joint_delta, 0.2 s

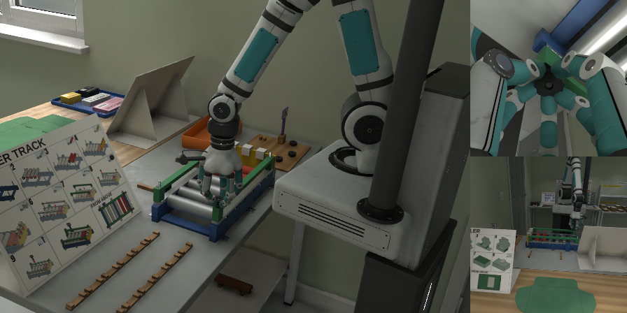R joints -26 12 141 1 26 118, 355 144 119, 0 0 -100, -5 -100 0, 21, tips 0 -19 145, 18 -6 145, 1 19 143, -10 15 145, -17 -6 146. Torso joints 692. Base. Camera -289 1046 756, 51 -75 -42, -81 -58 7

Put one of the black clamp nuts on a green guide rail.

R502500499499501767485t501526483i462508469m484468472r522467465l535521466 B500500500
